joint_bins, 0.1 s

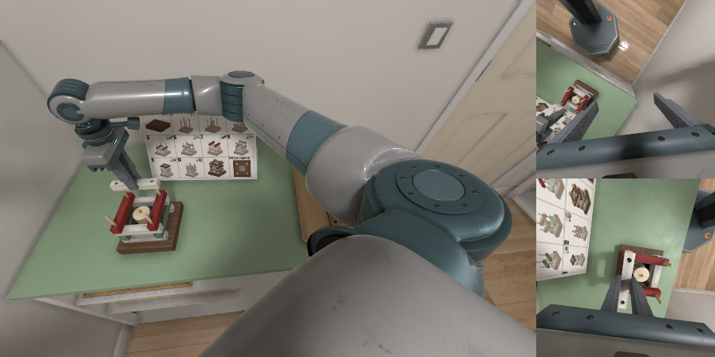R joints 79 20 -79 83 79 -96 13, 671 -74 978, 0 0 -100, -75 66 0, 21. L joints 101 47 -70 102 -76 115 -121, 562 291 1240, 0 0 -100, 0 100 0, 128. Torso joints 766. Base. Head -46 50. Camera 110 -54 1486, 44 -46 -77, -72 -70 0

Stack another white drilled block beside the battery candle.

125 128 127 127 126 131 127 0 128 128 128 128 128 128 128 255 128 128 128 128 128 128
